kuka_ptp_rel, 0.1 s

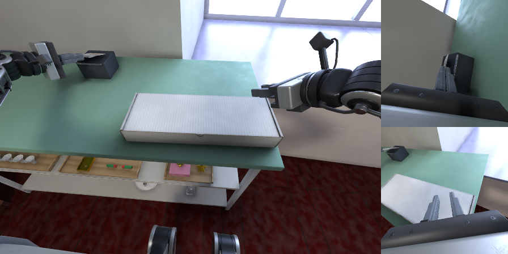R joints 63 65 -66 128 -128 48 36, 478 -144 140, 67 47 -57, 58 -82 0, 26. L joints 49 50 -23 42 -61 53 -158, 648 482 114, 86 -44 -26, -29 -1 -96, 0. Torso joints 316. Base. Camera 116 8 404, 63 7 -77, 10 -99 0

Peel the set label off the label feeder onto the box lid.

R: PTP_REL {A1 -0.01, A2 0.07, A3 0.01, A4 0.05, A5 0.00, A6 -0.04, A7 0.01}
L: PTP_REL {A1 0.21, A2 1.87, A3 -0.73, A4 3.78, A5 -0.76, A6 -0.75, A7 3.94}
L: GRIP(0.0)
